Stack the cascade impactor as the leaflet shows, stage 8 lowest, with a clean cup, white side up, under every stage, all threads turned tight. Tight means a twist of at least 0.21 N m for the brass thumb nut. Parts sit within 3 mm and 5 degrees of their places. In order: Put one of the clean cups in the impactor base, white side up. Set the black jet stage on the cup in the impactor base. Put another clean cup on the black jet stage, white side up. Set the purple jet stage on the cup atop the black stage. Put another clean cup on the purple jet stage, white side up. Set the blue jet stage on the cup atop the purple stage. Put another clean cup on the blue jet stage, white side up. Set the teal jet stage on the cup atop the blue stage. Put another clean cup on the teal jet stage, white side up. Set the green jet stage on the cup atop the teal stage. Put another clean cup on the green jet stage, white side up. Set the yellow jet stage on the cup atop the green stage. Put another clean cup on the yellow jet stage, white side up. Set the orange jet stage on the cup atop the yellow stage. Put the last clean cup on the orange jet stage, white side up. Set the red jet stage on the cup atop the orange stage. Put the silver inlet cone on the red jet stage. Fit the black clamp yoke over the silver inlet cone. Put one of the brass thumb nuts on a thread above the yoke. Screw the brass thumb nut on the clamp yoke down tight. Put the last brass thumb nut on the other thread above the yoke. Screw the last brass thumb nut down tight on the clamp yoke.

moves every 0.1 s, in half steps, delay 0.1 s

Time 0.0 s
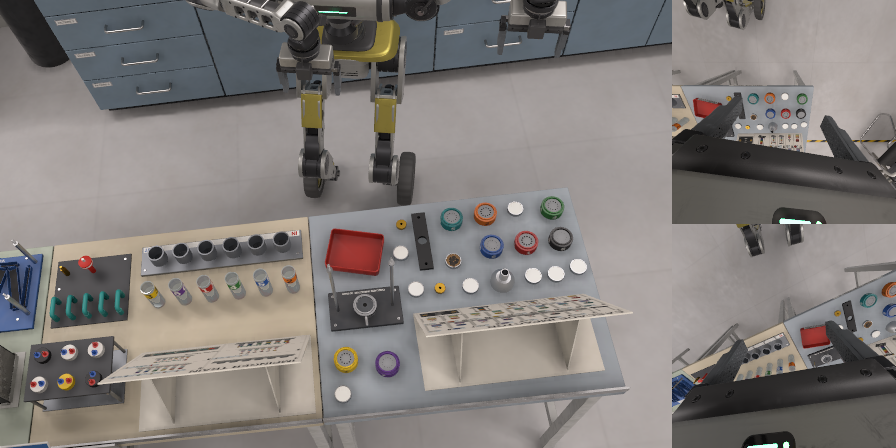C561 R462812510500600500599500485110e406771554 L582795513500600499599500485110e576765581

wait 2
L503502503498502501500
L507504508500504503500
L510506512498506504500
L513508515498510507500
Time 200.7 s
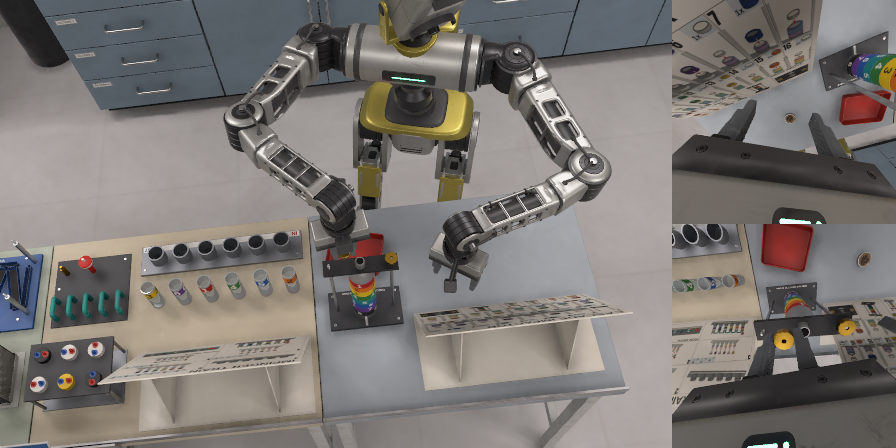C561 R475830410501600500597499526026e433787466 L537849405500600500414500552074e601802438

R475516471498490501500
R488510486
hold
hold
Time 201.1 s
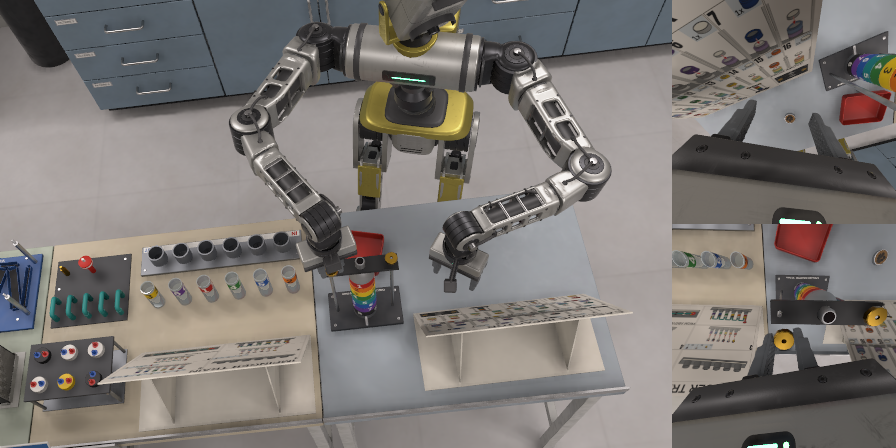C561 R471832404500600500595500532026e434788465 L537849405500600500414500552074e601802438

hold
R497502508500498500500
R494502518
R492502525
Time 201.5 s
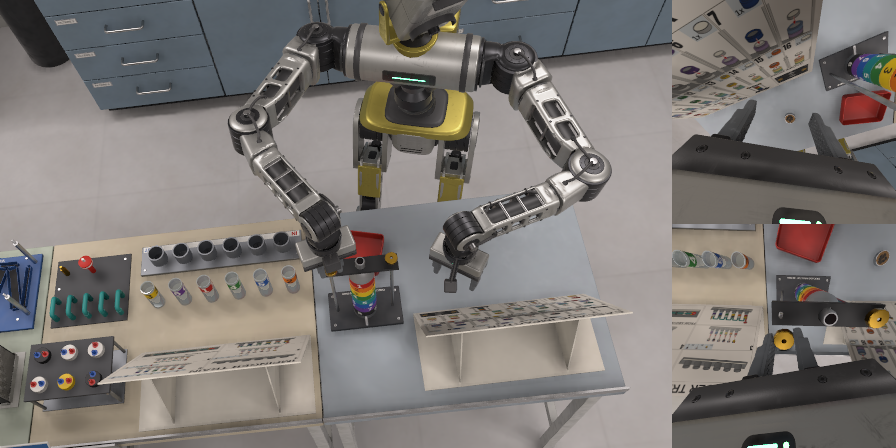C561 R470833406500600500594500533026e432788466 L537849405500600500414500552074e601802438

R492502525
R494504521
R496506514
R498508507
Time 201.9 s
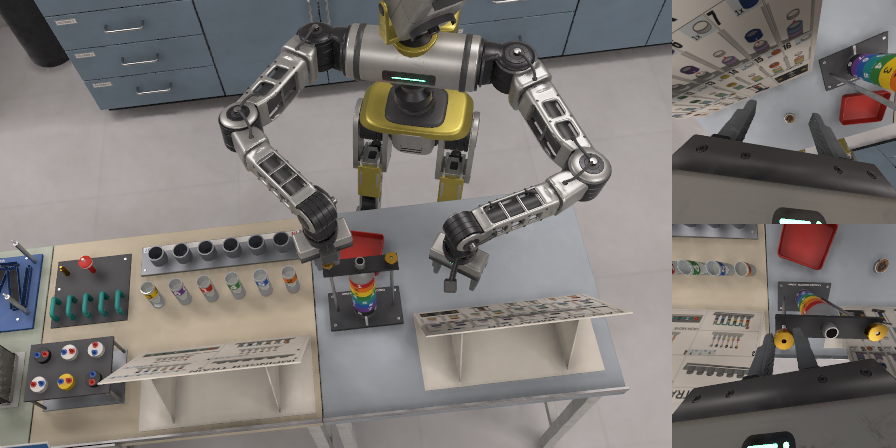C561 R469834410500600500595500533026e427788469 L537849405500600500414500552074e601802438

R500510503
R500510500
R500508500
R500508500
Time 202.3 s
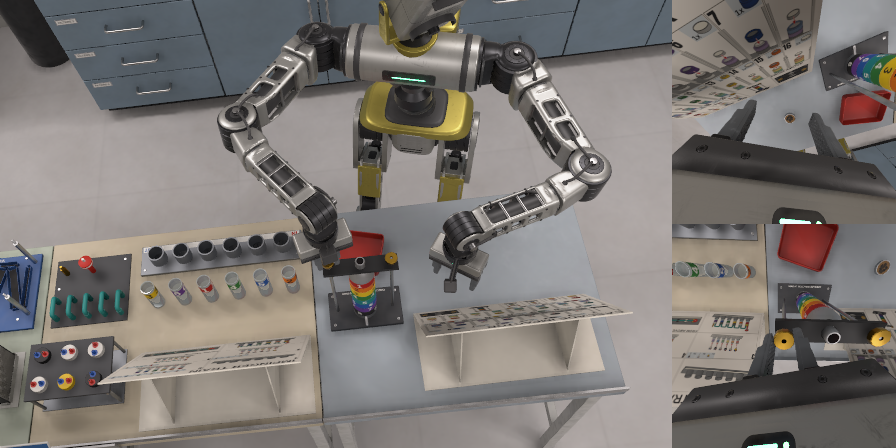C561 R469836410500600500595500533026e427789469 L537849405500600500414500552074e601802438

R500508500
hold
hold
R500500500
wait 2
R500504500
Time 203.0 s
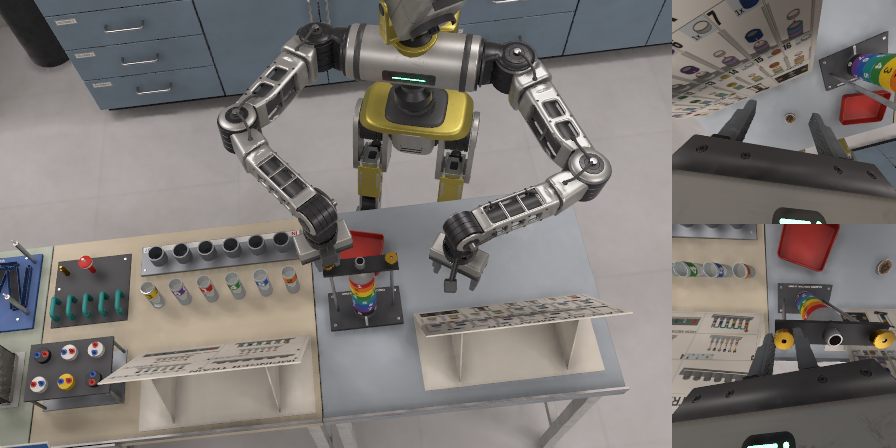C561 R469837410500600500595500533026e427790469 L537849405500600500414500552074e601802438

R500508500
R500508500
R498506501500508500500
R498508501500544500500
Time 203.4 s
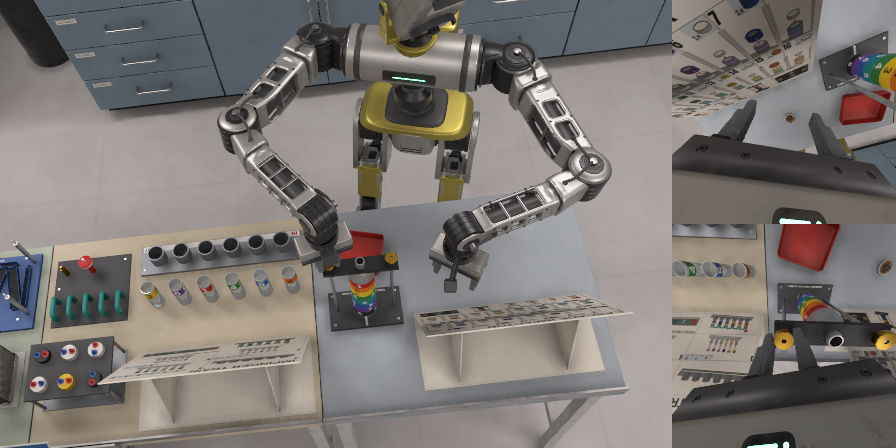C561 R469838410500600500595500531026e427790469 L537849405500600500414500552074e601802438

R498508501500586500500
R498508501501608502500e500492503
R498508501503612500500
R498508501502612499500
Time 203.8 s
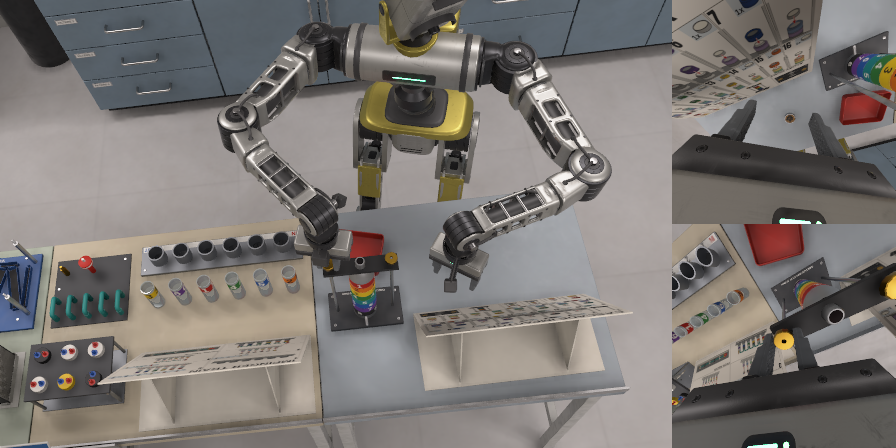C561 R469838410500600500592500462026e427789469 L537849405500600500414500552074e601802438

R498508501500612500500
R498508501500612500500
R498508501502612499500
R498508501502612499500
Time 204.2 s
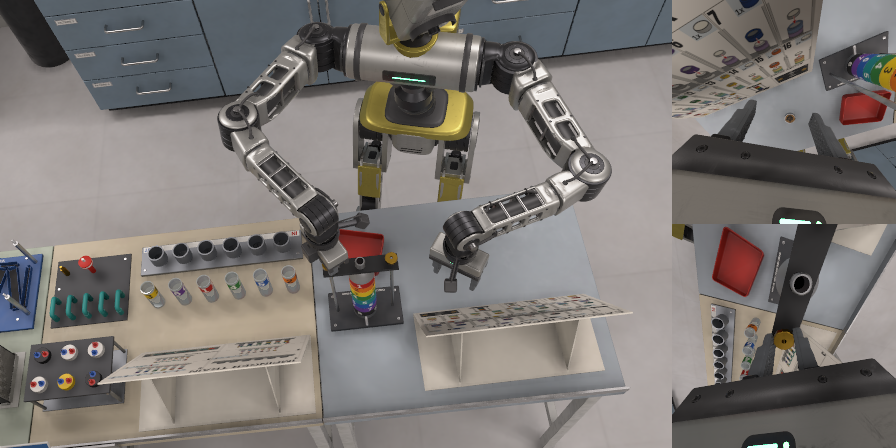C561 R469838410500600499535499406026e427788469 L537849405500600500414500552074e601802438

R498508501500612500500
R498508501500612500500
R498508501500612500500e498494501
R498508501500612500500e500492500
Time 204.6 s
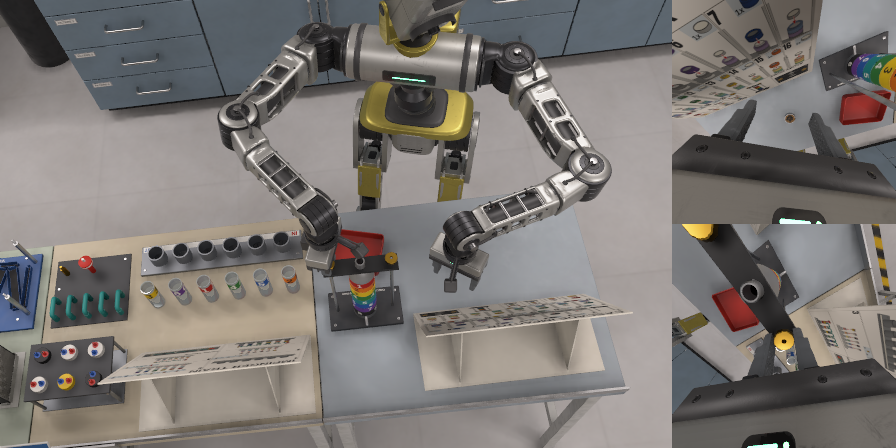C561 R469838410500600499456499410026e427787469 L537849405500600500414500552074e601802438

R498508501500612500500e500494500
R498508501502612499500e500492503
R498508501502612499500e500492503
R498506501501612502500e500496503
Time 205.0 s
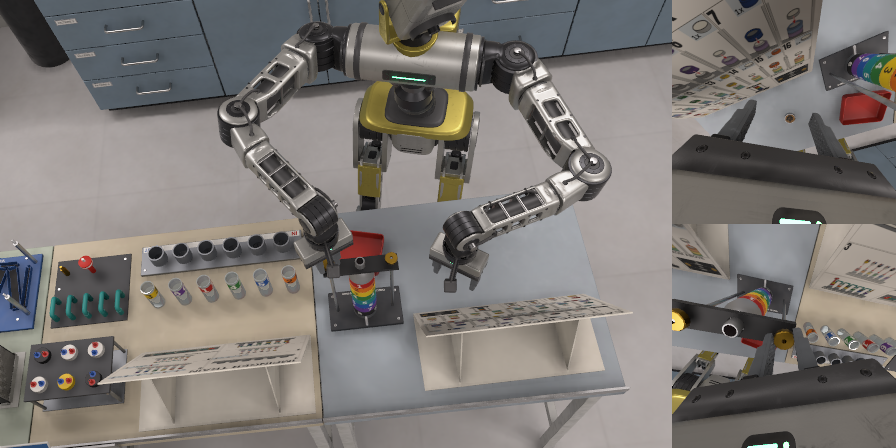C561 R469838410500600499404500471026e427785469 L537849405500600500414500552074e601802438

R498506501501612502500
R498506501502612499500
R498506501502612499500
R498506501502612499500
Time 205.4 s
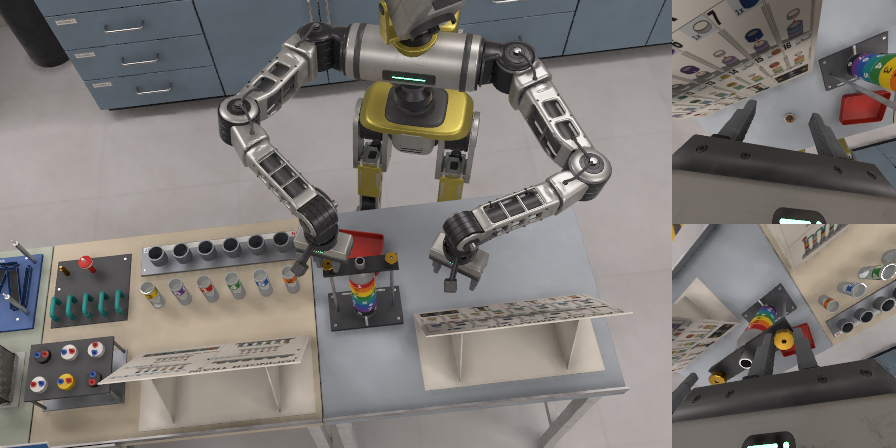C561 R469838410500600499413500550026e427784469 L537849405500600500414500552074e601802438

R498506501502612499500
R498506501500612500500
R498504501500612500500e501490502
R498504501502612499500
